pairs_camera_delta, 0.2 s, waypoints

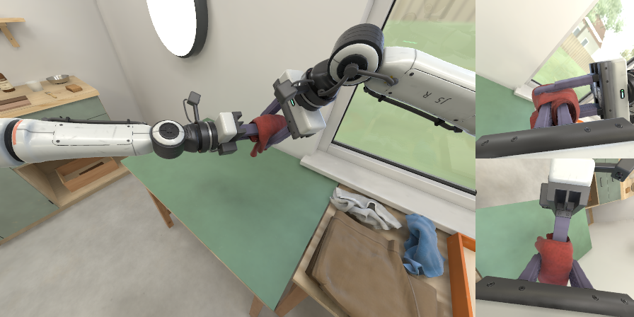R 67 -65 467, -38 31 87, -27 -94 21, 51. L 91 -77 454, 88 -16 44, 40 -25 -88, 10. Base. Head 0 41. Camera 629, 0 -75 -66

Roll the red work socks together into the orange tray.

R: position x=+0 y=+0 z=+0 grip=-4 | L: position x=+0 y=+0 z=+0 rotation rx=-0.1 ry=+0.0 rz=-0.1 grip=+9 | base forward=+0 left=+0 turn_left=+0.0
